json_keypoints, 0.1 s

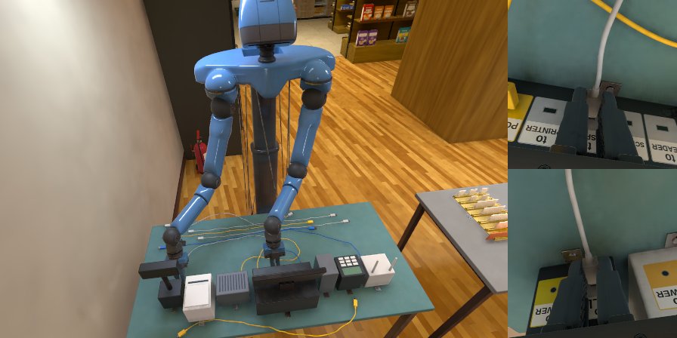R 570 -498 52, 38 -1 -93, 1 100 0, 14. L 575 -57 49, 37 0 -93, 1 100 0, 14. Base. Camera 1206 -175 1195, -76 6 -64, 11 99 -5
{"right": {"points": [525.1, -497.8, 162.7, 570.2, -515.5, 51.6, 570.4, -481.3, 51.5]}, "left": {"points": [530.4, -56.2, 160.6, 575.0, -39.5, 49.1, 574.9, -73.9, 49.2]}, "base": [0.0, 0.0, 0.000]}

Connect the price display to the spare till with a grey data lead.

{"right": {"points": [533.8, -497.3, 164.4, 579.1, -508.2, 53.3, 579.2, -487.8, 53.2]}, "left": {"points": [538.3, -55.9, 162.1, 583.3, -46.3, 50.8, 583.2, -66.6, 50.9]}, "base": [-0.3, 0.0, -0.001]}
